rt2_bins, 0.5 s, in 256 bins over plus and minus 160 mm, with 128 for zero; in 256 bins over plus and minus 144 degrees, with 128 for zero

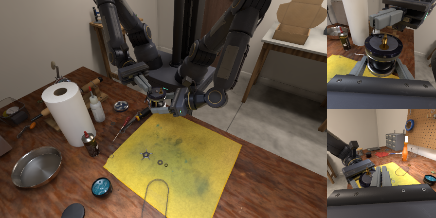R 468 172 207, 36 93 -10, 93 -36 2, 3. L 444 200 126, 30 -89 -34, -95 -32 0, 70. Base. Camera 863 514 594, -60 -41 -69, -56 83 0

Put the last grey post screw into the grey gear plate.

0 128 128 122 128 128 128 244 128 128 128 128 128 128 101 128 128 128
